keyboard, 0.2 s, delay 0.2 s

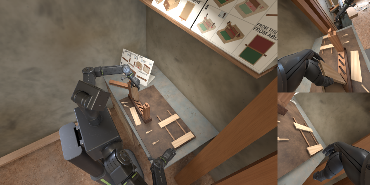R 159 1138 317, 31 94 14, 59 -31 75, 62, tips 12 2 104, 18 76 106, 3 76 105, -11 77 102, -23 75 92. L -83 999 843, -9 99 -6, -89 -5 45, 33, tips 13 -7 104, 13 -67 105, 5 -38 53, -8 -36 47, -18 -35 42. Base. Camera 1278, -4 78 62, 100 5 0

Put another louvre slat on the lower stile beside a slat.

L> d1 f4 x15
